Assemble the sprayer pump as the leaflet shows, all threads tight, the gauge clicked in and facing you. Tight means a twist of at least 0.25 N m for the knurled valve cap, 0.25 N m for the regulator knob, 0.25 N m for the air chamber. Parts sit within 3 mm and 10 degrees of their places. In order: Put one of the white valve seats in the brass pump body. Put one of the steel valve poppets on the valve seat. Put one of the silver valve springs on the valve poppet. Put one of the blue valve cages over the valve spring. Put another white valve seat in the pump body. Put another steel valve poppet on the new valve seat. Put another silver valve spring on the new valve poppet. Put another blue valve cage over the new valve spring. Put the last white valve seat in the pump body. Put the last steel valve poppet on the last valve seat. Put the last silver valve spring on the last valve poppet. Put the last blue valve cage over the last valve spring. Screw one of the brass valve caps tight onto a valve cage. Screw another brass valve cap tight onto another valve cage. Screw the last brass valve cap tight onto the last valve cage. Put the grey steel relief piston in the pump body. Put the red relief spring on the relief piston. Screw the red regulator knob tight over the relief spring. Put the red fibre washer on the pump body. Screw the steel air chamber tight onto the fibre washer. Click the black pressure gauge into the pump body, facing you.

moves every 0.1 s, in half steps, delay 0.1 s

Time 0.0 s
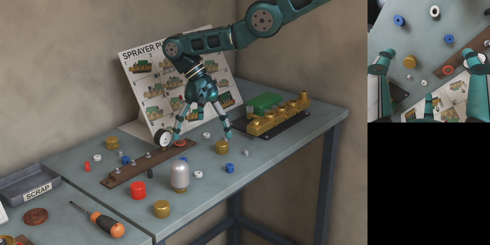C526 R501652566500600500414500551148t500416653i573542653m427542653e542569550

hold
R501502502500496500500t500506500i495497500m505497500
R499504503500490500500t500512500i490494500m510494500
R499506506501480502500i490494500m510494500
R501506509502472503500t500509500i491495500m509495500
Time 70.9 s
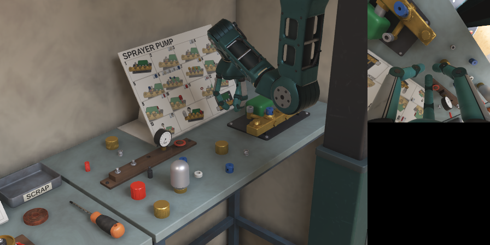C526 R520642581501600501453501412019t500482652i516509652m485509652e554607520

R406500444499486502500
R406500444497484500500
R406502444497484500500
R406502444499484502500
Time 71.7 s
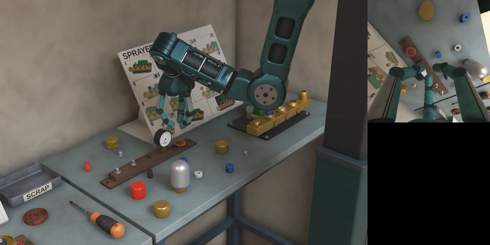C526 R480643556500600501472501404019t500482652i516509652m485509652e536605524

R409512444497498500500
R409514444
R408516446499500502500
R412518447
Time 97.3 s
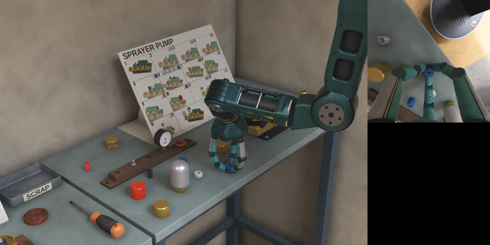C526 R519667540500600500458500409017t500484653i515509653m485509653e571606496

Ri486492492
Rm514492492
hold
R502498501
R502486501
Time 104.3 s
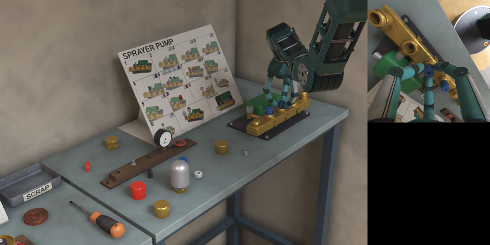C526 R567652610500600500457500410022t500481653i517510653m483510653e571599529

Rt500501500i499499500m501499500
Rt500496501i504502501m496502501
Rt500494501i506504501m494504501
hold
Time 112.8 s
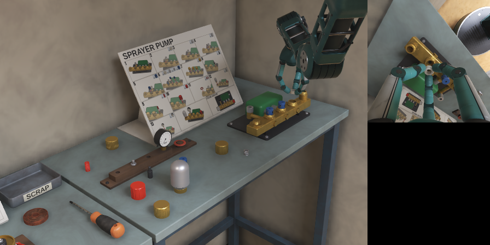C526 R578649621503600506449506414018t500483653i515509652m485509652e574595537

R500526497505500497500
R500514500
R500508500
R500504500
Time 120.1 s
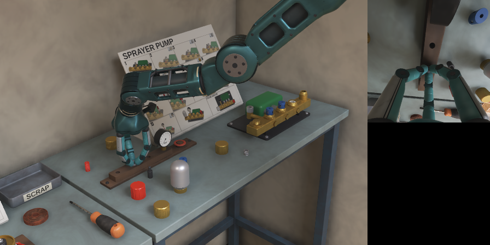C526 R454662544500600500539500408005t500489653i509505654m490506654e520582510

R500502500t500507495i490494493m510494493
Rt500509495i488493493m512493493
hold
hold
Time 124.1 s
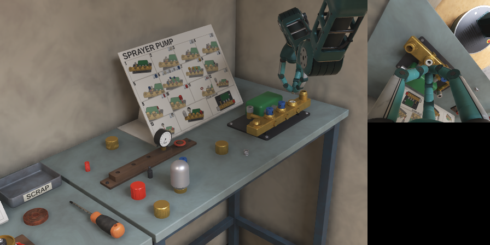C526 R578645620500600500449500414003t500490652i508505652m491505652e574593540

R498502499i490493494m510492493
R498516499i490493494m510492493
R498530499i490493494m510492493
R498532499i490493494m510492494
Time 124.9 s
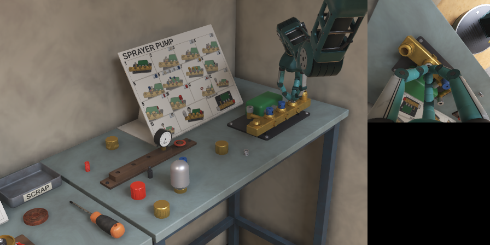C526 R578652620500600500449500414003t500490652i508505652m491505652e574593539

R500508500i490493494m510492493
R500504500i490493494m510492494
Ri490493494m510492494
R500500500i490493494m510492494
Ri490493494m510492494
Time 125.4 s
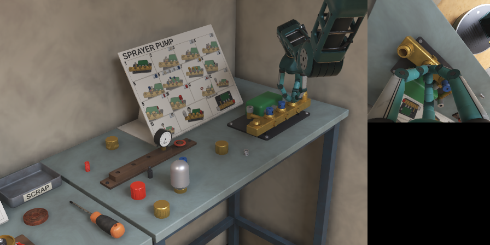C526 R578653620500600500449500414003t500490652i508505652m491505652e574593539

Rt500506497i493494495m507494495
Rt500502499i497498499m503498499
Rt500499500i501500500m499500500
Rt500498500i501501500m499501500
Rt500498500i502501500m498501500
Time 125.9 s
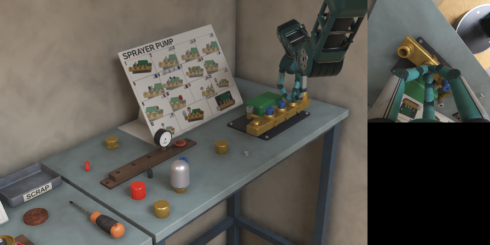C526 R578653620500600500449500414005t500488652i509505653m491505653e574593539

Rt500498500i502501500m498501500
Rt500497500i504502500m496502500
Rt500497500m496502500
Rt500499500i504502500m496502500
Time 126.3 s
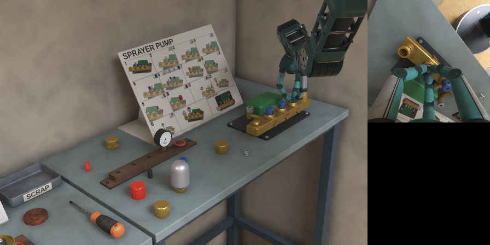C526 R578653620500600500449500414010t500485652i511506652m489507652e574593539

Ri503502500m497502500
R500498500m499501500
R500484500m501500501
R498466499t500497500i504502500m498501500
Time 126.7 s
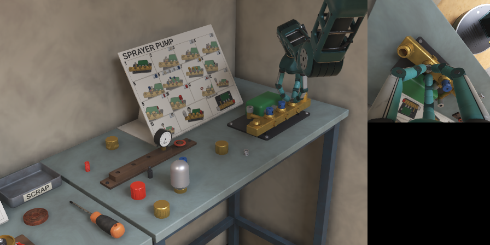C526 R578653620500600500449500414015t500485652i514508652m486508652e574593539

R495458491t500493500i505503500m495503500
R487458481500502500500
R474468469
R466478457500502500500
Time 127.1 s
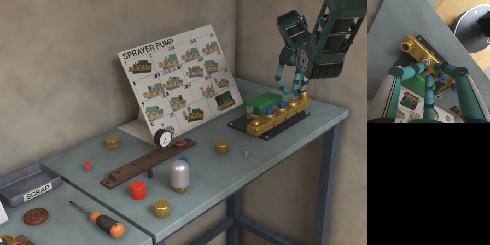C526 R576644618500600501448501415026t500479652i518511652m482510652e573595536

R455490441497504500500
R444498429497504500500
R439500422
R439500420
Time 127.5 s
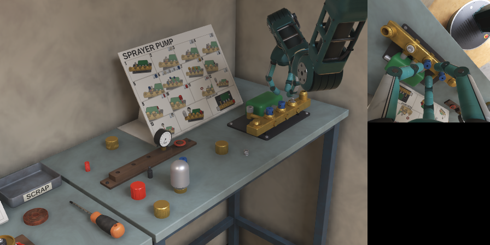C526 R565642604500600500446500416027t500478652i519511652m481511652e570600524

R439502420
R439504420
R439510422499498502500
R441518424499496502500
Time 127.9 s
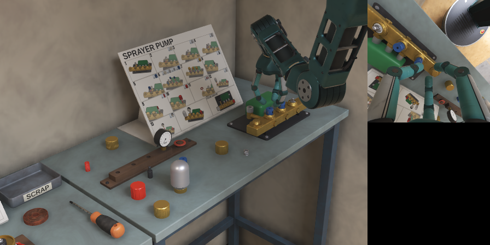C526 R552642586500600501446501416027t500478652i519511652m481511652e568604512

R442530425498496499500
R445540428498494499500
R449548433499492502500
R456550444499494502500
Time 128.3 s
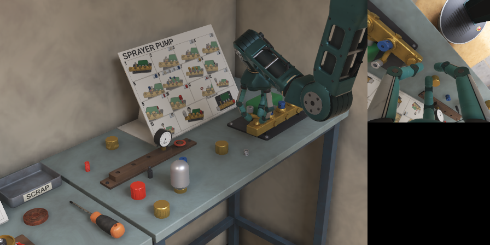C526 R539650570501600501450501414027t500478652i519511652m481511652e570606502

R470542460499496502500
R484532479
R493516492
R498504499
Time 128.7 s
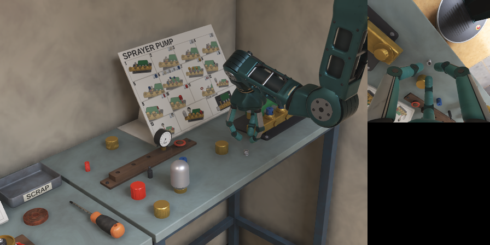C526 R533658562500600501452501412027t500478652i519511652m481511652e571606500

hold
R500500500
R500502500
R500516500
R500530500
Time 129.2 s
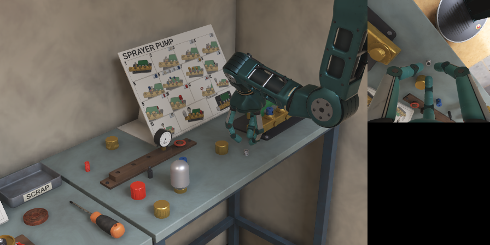C526 R533659562500600500452500412027t500478652i519511652m481511652e571606500

R499538502
R500540500t500502500i498499500m502499500
R500530500t500505500i496498500m504498500
R500516500
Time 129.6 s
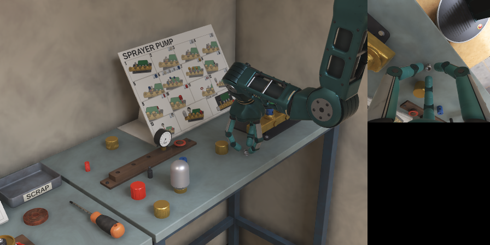C526 R533667562500600500452500412026t500479652i518511652m481511652e571606500

Rt500505500i496498500m504498500
Rt500505500i496498500m504498500
R500500500t500505500i496498500m504498500
Rt500505500i496498500m504498500
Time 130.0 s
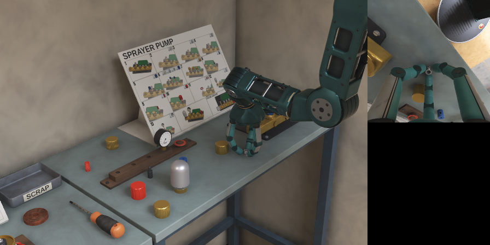C526 R533668563500600500452500412015t500485652i514508652m486508652e571606500

Rt500501500i496498500m505497500
Rt500502499i497498498m504498498
Rt500506496i492496495m508495495
Rt500509495i489494493m511494493
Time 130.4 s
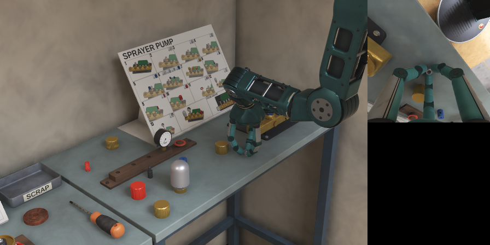C526 R533668562500600500452500412011t500487652i512507652m488507653e571606500

hold
hold
R500486500
R503470503
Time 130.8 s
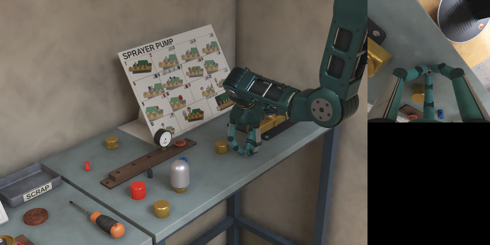C526 R533667563500600500452500412010t500488652i512507652m488507652e571606500

R511452514
R520438526500502500500
R530428542500506500500
R538428551498506499500
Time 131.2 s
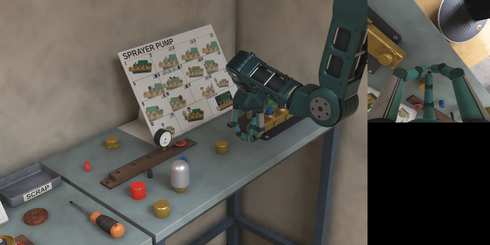C526 R537654568499600501450500413010t500488652i512507652m488507652e570606502

R543438555498506499500
R542448557
R545460559501504498500
R548468562501504498500
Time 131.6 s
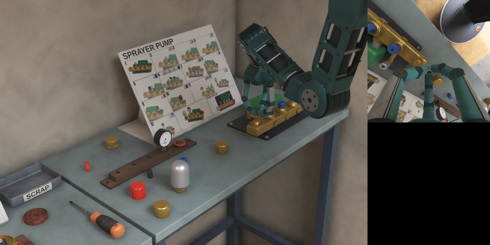C526 R547642580500600500447500415010t500488652i512507652m488507652e568604510

R551480567
R553488571500502500500
R558496575
R561498580
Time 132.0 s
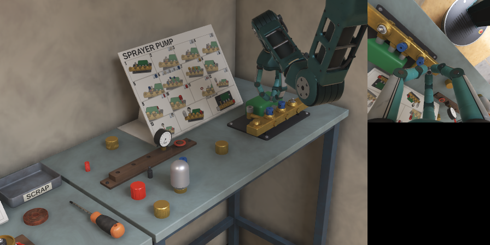C526 R559640596499600499446499416010t500488652i512507652m488507652e569601521

R563498582
R561500580503498500500
R558504575503496500500
R553506568501496498500
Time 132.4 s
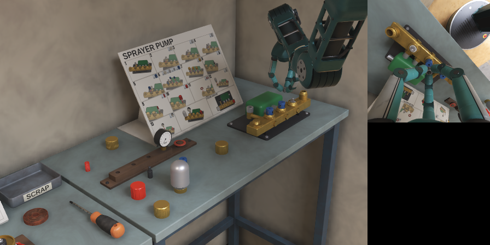C526 R572640613499600499447499415010t500488652i512507652m488507652e572596535

R538510549
R520516526503498500500
R507512511
hold
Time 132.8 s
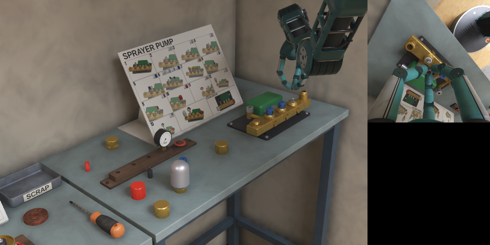C526 R578642621500600500448500414010t500488652i512507652m488507652e574592540

hold
hold
R499514502
R499528502
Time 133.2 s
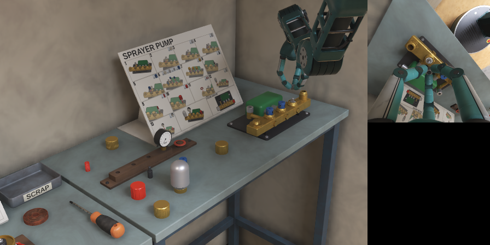C526 R578643621500600500448500414010t500488652i512507652m488507652e574592540

R498534499
R498534499
R498526499
R500516500
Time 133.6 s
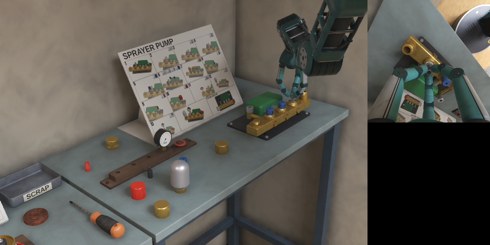C526 R578650621500600500448500414010t500488652i512507652m488507652e574593540

R501512498t500507497m511494494
R501510498
R501506498
R500502500
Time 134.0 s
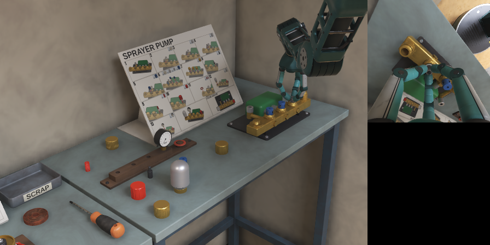C526 R578652621500600500448500414010t500488652i512507652m488507652e574593539

hold
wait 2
Rt500505497i493495496m508495495
R500500500t500502499i498498499m503498499
Rt500499500i501500500m499500500
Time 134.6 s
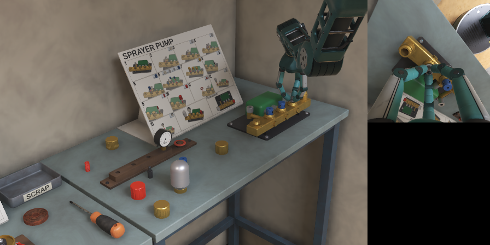C526 R578652621500600500448500414010t500488652i512507652m488507652e574593540

Rt500499500i501501500m499501500
Rt500498500i501501500m498501500
Rt500498500i502501500m498501500
Rt500496500i503502500m497502500
Rt500496500
